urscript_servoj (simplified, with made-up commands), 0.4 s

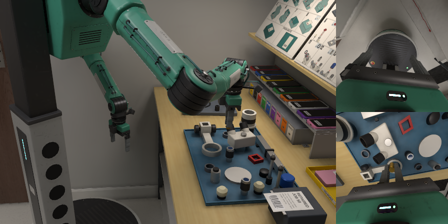R joints -11 63 -6 112 58 -85 62, 399 -483 931, -1 -1 -100, -64 -77 1, 15. L joints 39 18 -115 88 33 -59 99, 269 46 652, 0 0 -100, 0 -100 0, 110. Torso joints 811. Base. Camera -518 -1132 1494, 62 66 -43, 73 -68 2
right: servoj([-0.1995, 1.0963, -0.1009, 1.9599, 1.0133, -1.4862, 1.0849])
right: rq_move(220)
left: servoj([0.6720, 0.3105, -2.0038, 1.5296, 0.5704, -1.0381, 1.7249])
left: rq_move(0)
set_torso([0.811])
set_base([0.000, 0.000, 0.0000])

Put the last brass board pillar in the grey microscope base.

right: servoj([0.1119, 0.8942, -0.3579, 2.0238, 0.8817, -1.7029, 1.2345])
right: rq_move(255)
set_base([0.000, 0.000, 0.0001])
